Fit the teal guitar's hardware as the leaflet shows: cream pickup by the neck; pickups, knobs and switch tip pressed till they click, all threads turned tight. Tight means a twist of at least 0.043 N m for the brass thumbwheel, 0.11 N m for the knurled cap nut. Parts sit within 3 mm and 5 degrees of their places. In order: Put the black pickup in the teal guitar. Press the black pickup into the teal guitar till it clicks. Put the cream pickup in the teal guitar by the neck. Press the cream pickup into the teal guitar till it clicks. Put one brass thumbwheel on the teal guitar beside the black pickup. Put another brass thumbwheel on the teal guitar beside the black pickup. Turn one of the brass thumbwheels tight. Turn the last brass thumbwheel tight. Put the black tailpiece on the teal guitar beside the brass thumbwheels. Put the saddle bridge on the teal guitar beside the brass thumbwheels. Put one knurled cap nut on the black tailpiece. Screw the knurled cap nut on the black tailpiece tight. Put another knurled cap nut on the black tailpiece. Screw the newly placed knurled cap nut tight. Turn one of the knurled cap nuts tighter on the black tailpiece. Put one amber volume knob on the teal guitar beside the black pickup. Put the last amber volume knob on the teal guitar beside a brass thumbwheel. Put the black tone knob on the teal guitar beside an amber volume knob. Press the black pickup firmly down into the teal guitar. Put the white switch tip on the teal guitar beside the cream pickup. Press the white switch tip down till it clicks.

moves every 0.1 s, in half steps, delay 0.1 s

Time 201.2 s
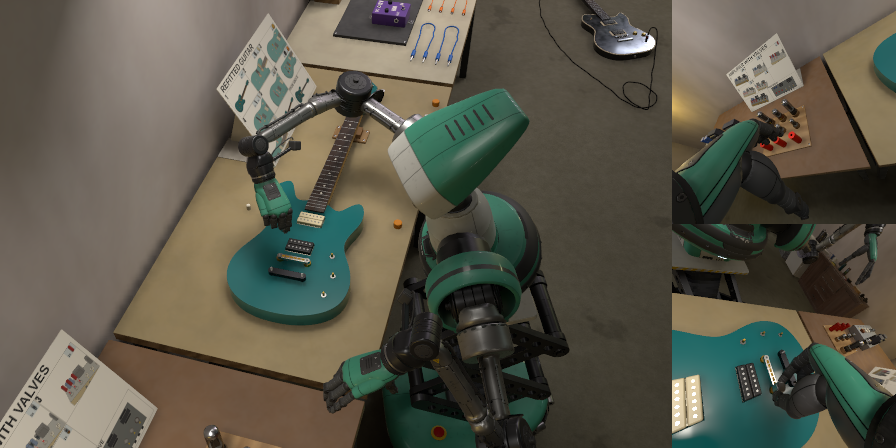C547 R462815533499600500560501420004t515533624i516560626m506545563r490543556l478542551e501771610 L506786405500600500600499507096t515512623i521394624m504394625r487393622l472396602e574806387

R547500404500408498500e438494386
R542504411500414498500e450496387
R537512421500424498500e461504394
R527522442500444500500e475510421
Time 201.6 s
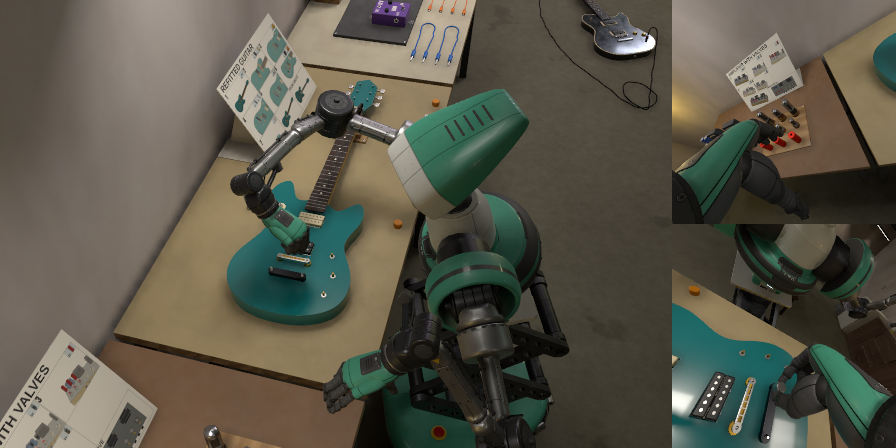C547 R469816517500600500592500462004t515533624i516560626m506545563r490543556l478542551e492771593 L506786405501600500600499507096t515512623i521394624m504394625r487393622l472396602e574806387

R517530469500470500500e486514457
R507526491500490500500e495510488
R502516500
R500506502
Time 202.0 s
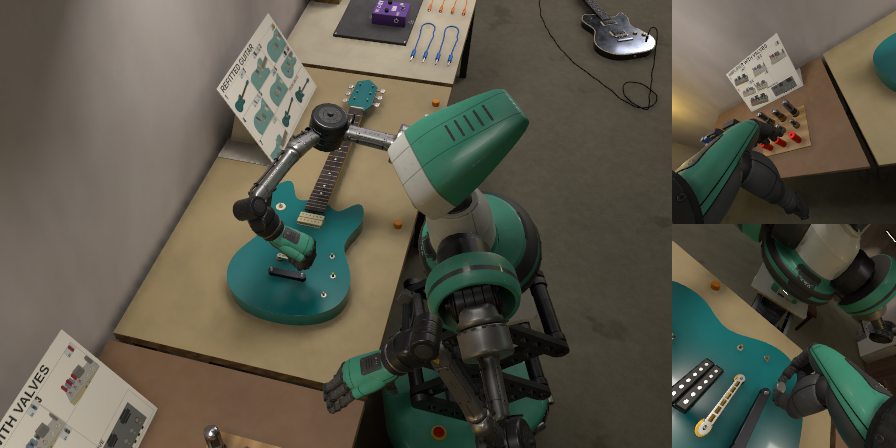C547 R472821511500600500598500481004t515533624i516560626m506545563r490543556l478542551e488773583 L506786405501600500600499507096t515512623i521394624m504394625r487393622l472396602e574806387

hold
R500500500
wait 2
R500504502
R500510502
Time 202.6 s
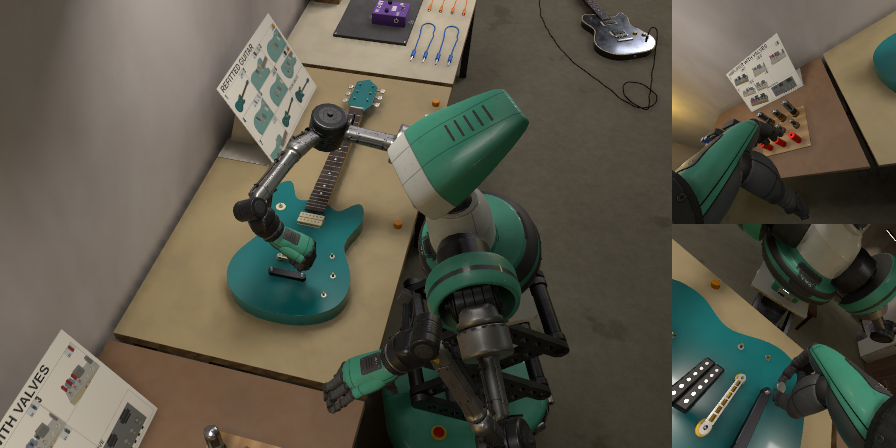C547 R472821511500600500598500481004t515533624i516560626m506545563r490543556l478542551e488773583 L506786405500600500600499507096t515512623i521394624m504394625r487393622l472396602e574806387

R500518502
R500520502
R500518502
R500512500
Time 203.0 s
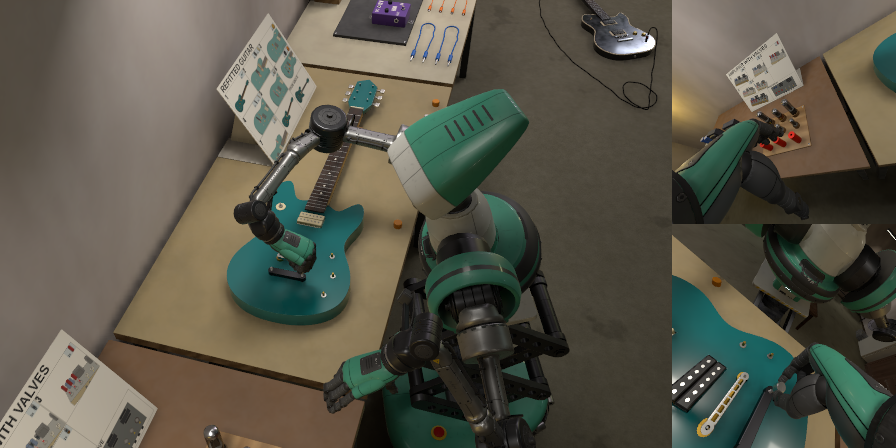C547 R472824512500600500598500481004t515533624i516560626m506545563r490543556l478542551e488775583 L506786405500600500600499507096t515512623i521394624m504394625r487393622l472396602e574806387

R500506500
R500502500
hold
hold
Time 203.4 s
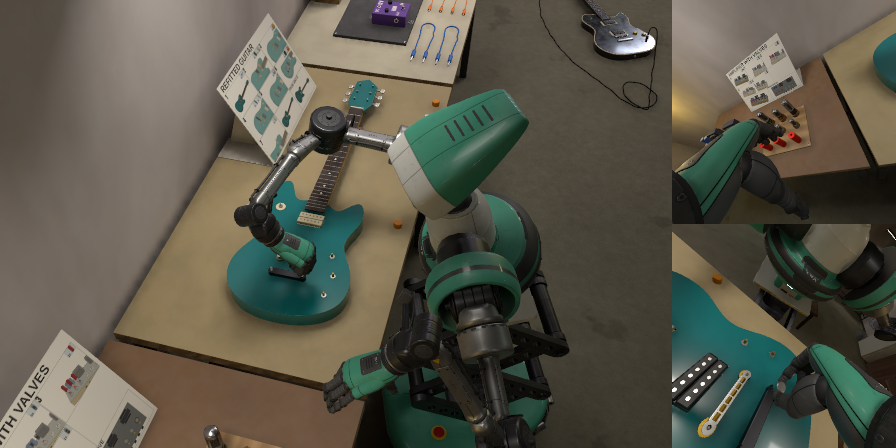C547 R472826512500600500598500480004t515533624i516560626m506545563r490543556l478542551e488776583 L506786405500600500600499507096t515512623i521394624m504394625r487393622l472396602e574806387

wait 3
R500500500
R500502500
R500504500
R500506500
R500504502
hold
